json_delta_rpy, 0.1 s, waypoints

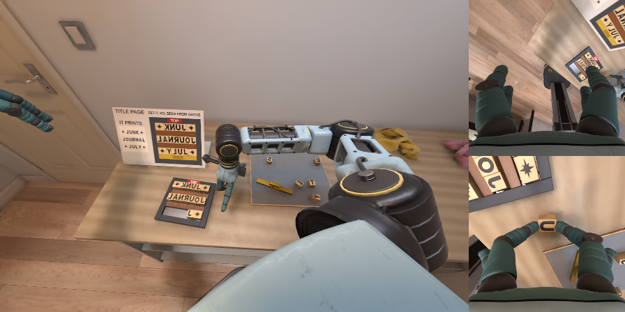R 375 -216 68, 0 0 -100, 52 -85 0, 21, tips 19 -18 131, 19 19 132, -19 94 113, -19 -94 114. L 564 169 382, 0 0 -100, 0 -100 0, 112, tips 19 66 131, 19 -66 131, -19 -66 131, -19 66 131. Base. Head -36 50. Camera 116 -46 601, 52 -38 -77, -59 -81 0

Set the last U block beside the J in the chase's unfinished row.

{"right": {"position": {"x": 7.9, "y": 130.3, "z": -1.5}, "rotation": {"roll": 0.4, "pitch": -0.2, "yaw": 10.5}, "grip": 0.06, "thumb": {"thumb_x": 0.0, "thumb_y": 5.8, "thumb_z": -1.8}, "index": {"index_x": 0.0, "index_y": -9.8, "index_z": -2.9}, "middle": {"middle_x": 0.0, "middle_y": 0.2, "middle_z": -0.2}, "ring": {"ring_x": 0.0, "ring_y": -0.2, "ring_z": -0.2}}, "left": {"position": {"x": -0.2, "y": -0.1, "z": 0.0}, "rotation": {"roll": -0.1, "pitch": 0.0, "yaw": 0.0}}, "base": {"forward": 0.1, "left": -0.1, "turn_left": 0.0}, "head": {"pan": 0.2, "tilt": 0.0}}
